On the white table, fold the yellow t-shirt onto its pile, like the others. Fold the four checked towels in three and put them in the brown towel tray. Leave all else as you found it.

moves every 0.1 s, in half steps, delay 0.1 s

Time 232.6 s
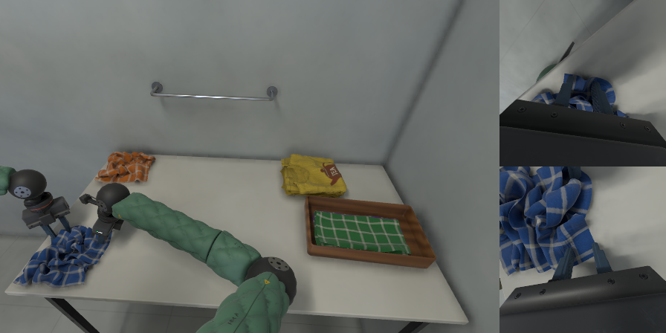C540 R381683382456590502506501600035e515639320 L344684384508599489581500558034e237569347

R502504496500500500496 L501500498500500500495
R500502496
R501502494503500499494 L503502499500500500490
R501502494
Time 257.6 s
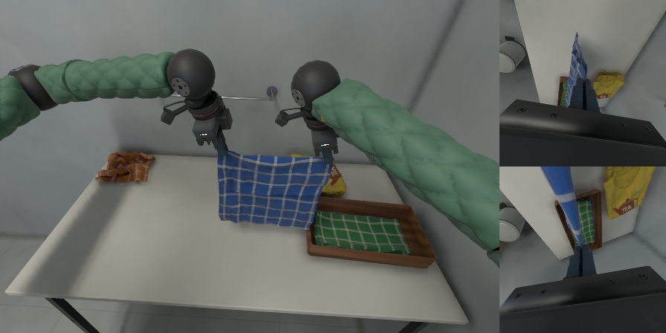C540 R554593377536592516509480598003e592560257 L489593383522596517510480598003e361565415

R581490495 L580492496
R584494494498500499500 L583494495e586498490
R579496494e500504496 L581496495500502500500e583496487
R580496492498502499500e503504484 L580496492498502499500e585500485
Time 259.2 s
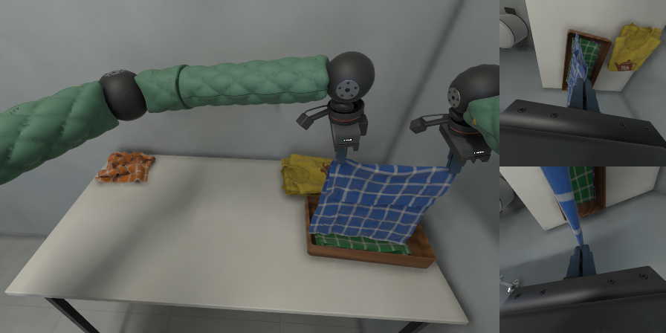C540 R625592367535593510511485598003e596559236 L560592375521597512512485598003e425561395

R525496494 L525496494
R511496496 L512496497
hold
hold
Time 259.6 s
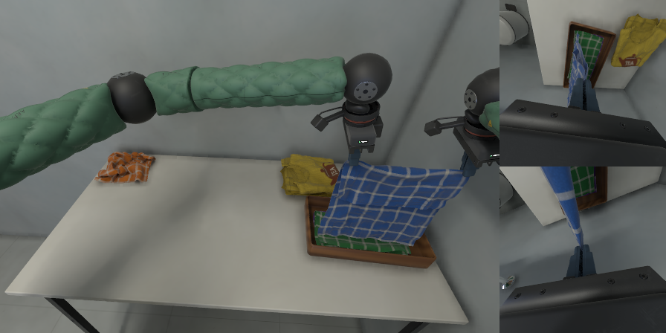C540 R631593366535593509512486598003e596560236 L566593374521597511512486598003e431561392

hold
R498496499
hold
R497496501 L496498498
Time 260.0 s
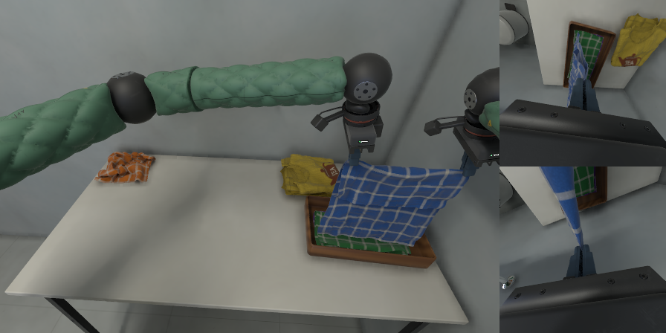C540 R631593366536593509512486598003e596560236 L566593374522597511512486598003e431561392

L494498499
R496494500
hold
hold
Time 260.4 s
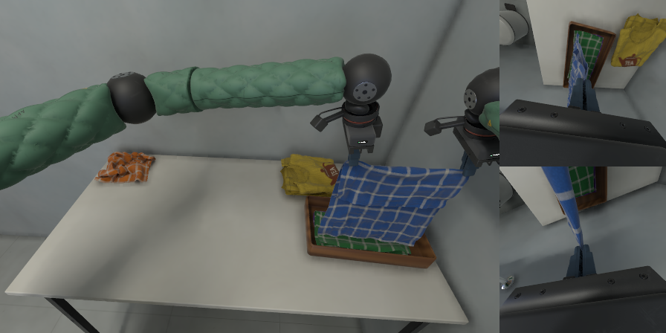C540 R631593366536593509512486598003e596560236 L566593374522597511512486598003e430561392

hold
L496496498
hold
R498498499 L498498499
R500504500 L502506501
R504514502497500501500 L506514501498500499500
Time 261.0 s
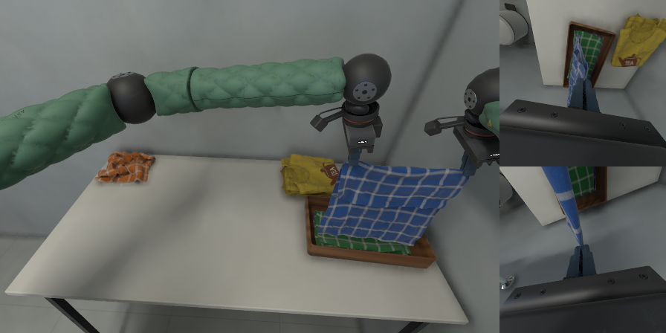C540 R631593366536593509512486598003e596560236 L566593374522597511512486598003e430561392

R507522503496500500500 L508520501496500498500
R506528505496500500500 L509528504496500500500
R505536509494500499500 L507536510494498499500
R502538514493500501500 L505540513494498499500
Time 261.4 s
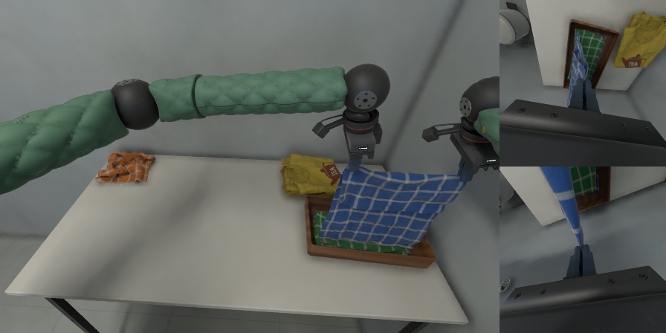C540 R633599367535593506512489599003e595562238 L569599375522597508512489599003e432565391

R500538520493500501500 L500540520493500501500
R499532526494500499500 L499534526493500501500
R499528532494500499500 L499528532494500499500e516522489
R497522536494500499500 L499524537494500499500e511518490
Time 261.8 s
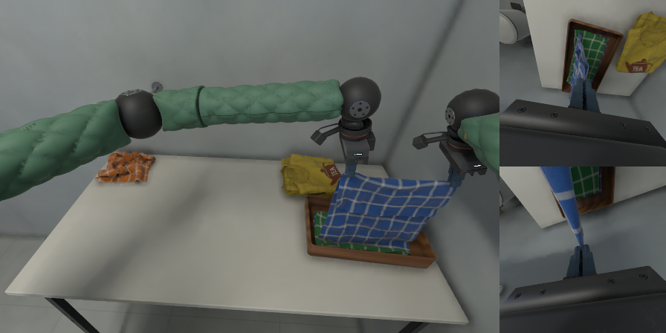C540 R634608372534594501512494599003e594564245 L570608380521598503512494599003e432571391

R497522536496500500500 L499524537
R499524537496500500500 L498526534497500501500
R500526535 L500526535497500501500
R500526535498500499500 L499526537496500498500
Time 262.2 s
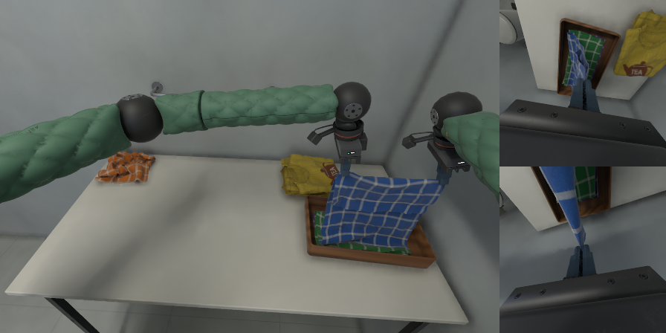C540 R635614380534594497512498599003e592566255 L570614388520598500512498599003e432574391

R500528535498500499500 L498528534496500498500
R498528534498500499500 L498528534
R498528534498500499500 L500528535
R498528534 L499530532
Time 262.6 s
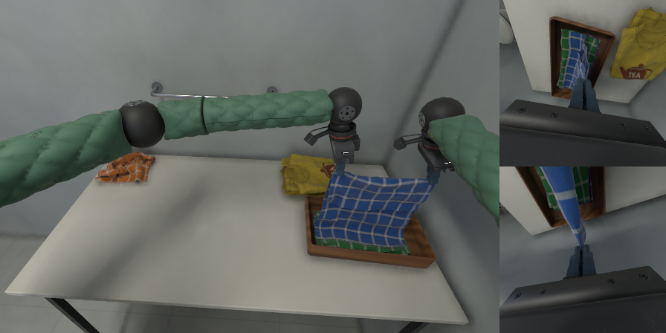C540 R636621388534594496512500599003e590568264 L571621396521598498512500599003e432577390

R499528532 L499530532
R499528532 L499530532
R499530532 L499530532
R499530532 L499530532
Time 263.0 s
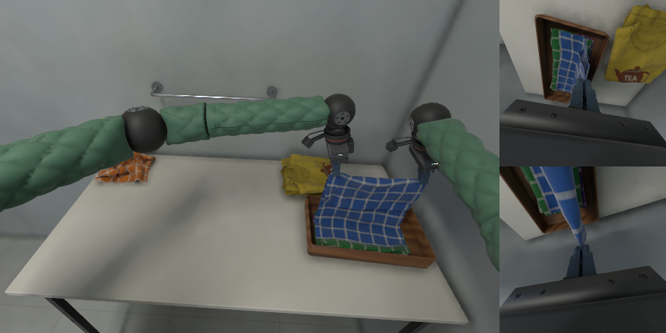C540 R636628396534594496512500599003e586571273 L571629403521598498512500599003e433581389

R500530530 L499530532e533510475
R499530532 L499530532
R499530532 L499530532
R497528527 L499530526
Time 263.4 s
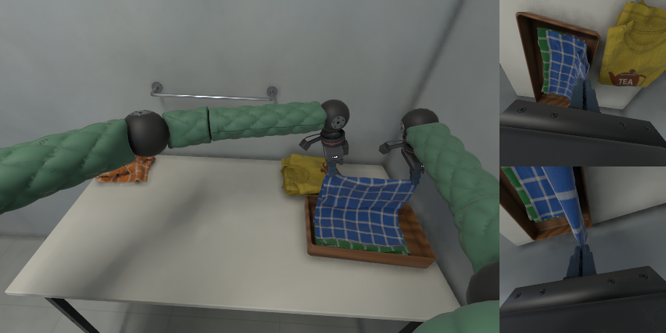C540 R637636403534594496512500599003e582574281 L572636411521598498512500599003e434583388

R497526521504500500500 L497526521503500499500
R499522513505500498500 L496520514504500500500
R497514507505500498500 L495516506506500501500
R494508504 L497510503504500500500
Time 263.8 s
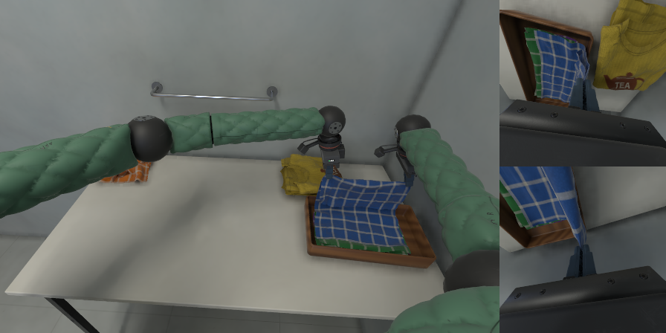C540 R637642407534594498512498599003e579577286 L572642415521598500512498599003e436585386

hold
hold
hold
hold
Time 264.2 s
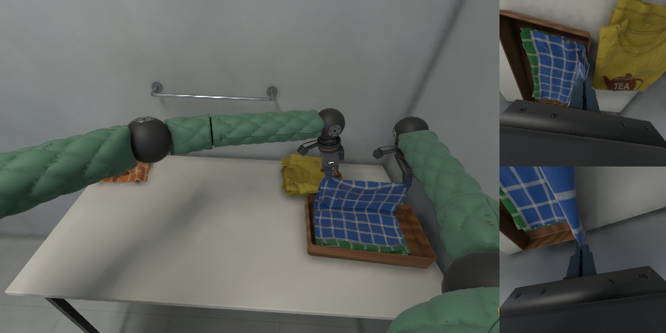C540 R637643408534594499512497599003e579578286 L572644416521598501512496599003e436586386

hold
hold
hold
R494500493504498500500 L494500493503500499500
R494504489506498501500 L493504486
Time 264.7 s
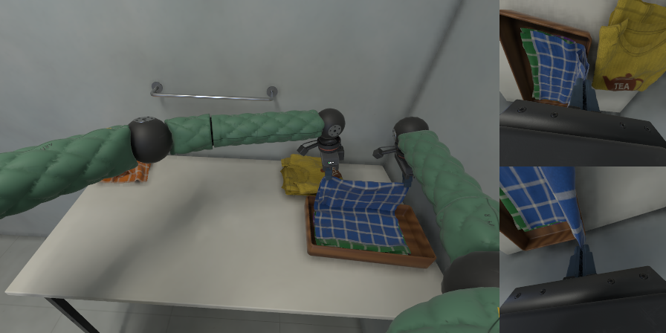C540 R637643408534594499512497599003e579578286 L572644416521598501512496599003e436586386

R494510480506500501500 L492510479504500500500
R494512475506500501500 L493512473505500498500
R493516466507500499500 L493516466507500499500
R493518462507500499500 L493520462507500499500e507514490
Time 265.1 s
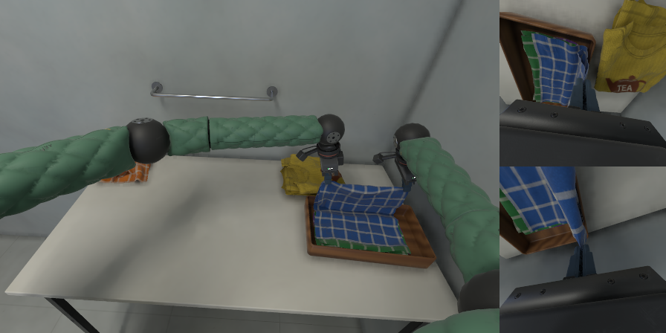C540 R636646404534594503512493599003e582580279 L571646412522598504512493599003e433588388

R491522461506500501500 L493522462507500499500
R492526464504500500500 L491526465
R491528465504500500500 L492530464503500499500
R493530466504500500500 L491530465504500500500
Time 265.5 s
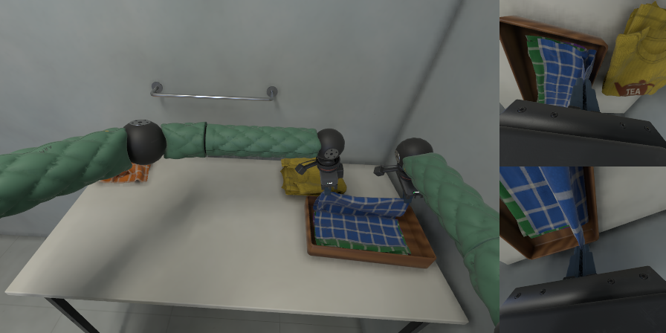C540 R635652396535593507512488599003e587583268 L570652404522597509512488599003e430591389

R494532464504500500500 L491530465504500500500
R494530464504500500500 L494530464504500500500
R492530464 L493532462
R493528462503500499500 L495528463503500499500
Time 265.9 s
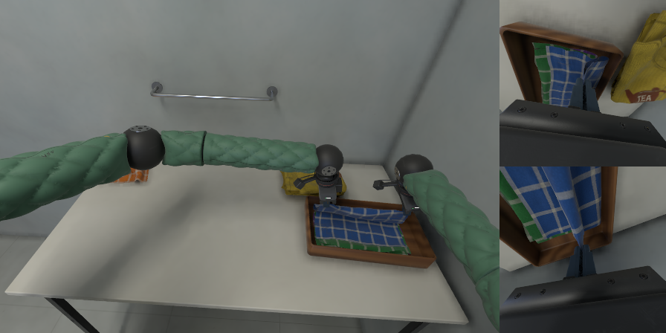C540 R634659389535593511511484598003e589586260 L569659397522597512512485598003e429595389

R492528464503500499500 L494528464
R494530464 L492530464e516520483
R494530464 L492530464
R494528464 L494528464
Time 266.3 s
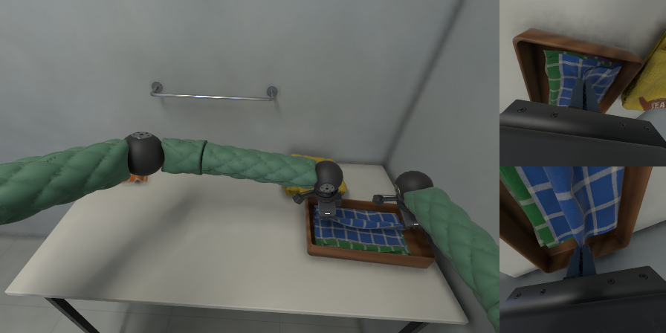C540 R633666381536593512511483598003e591588252 L568666389523596513511484598003e429599388

R494524464 L493526466
R493520473497500501500 L495520472497500501500
R496514479496500500500 L495514478496502500500
R497508483496500500500 L495510482
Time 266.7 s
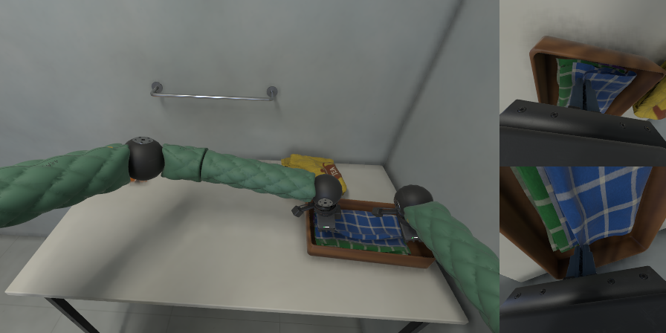C540 R632673374535593511511484598003e592590246 L567672382522597513512484598003e429602387

R496502489 L495504491498500499500
hold
hold
hold
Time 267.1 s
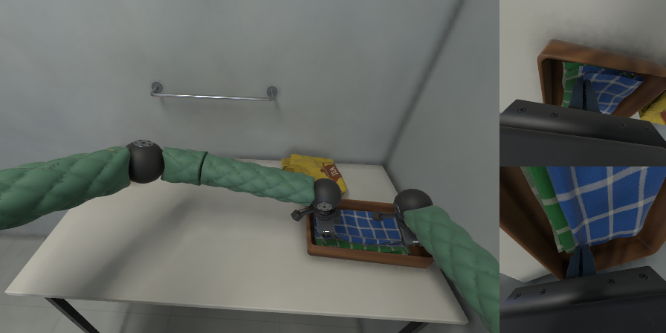C540 R632674372535593510511486598003e592590245 L567674380523597511512486598003e428604386

hold
hold
R496494500
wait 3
R499496497 L497496497
R500496496498500499500 L498496495497500501500
R498496495496502500500
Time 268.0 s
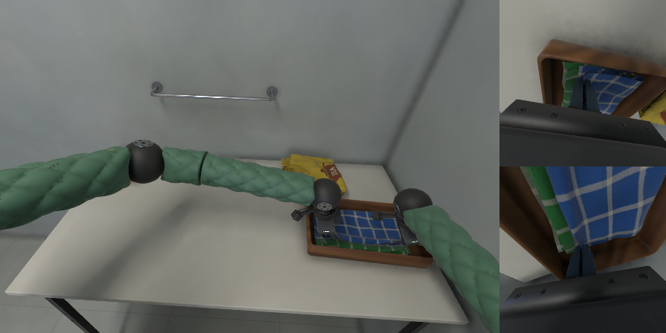C540 R632674372535593510511486598003e592590245 L567674380523597511512486598003e428604386

R498496495496502500515 L499498497497500501515
R497496497494500499500 L497496497496500500500
R499494497494500499500 L497494497493500501500
R498494499496500500500
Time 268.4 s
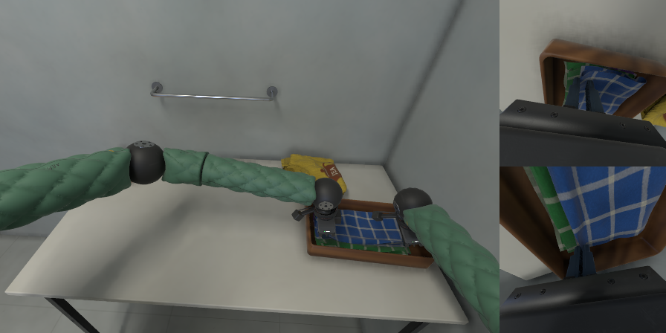C540 R632674372535593506512489599010e592590246 L567674379522597508512489599018e429604386

hold
R496496498
R496494498
R495486496496500500500 L497488497496500498503
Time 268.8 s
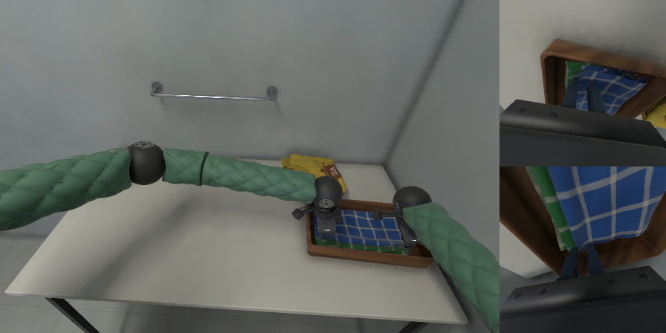C540 R632674372535594504512491599018e592590247 L567674379521598506512491599018e429605386

R497478492494500499505 L496478494494500499505
R494468495496500500500 L494468495
R493460497500500500508 L493458497
R487448499 L487448499e507478503
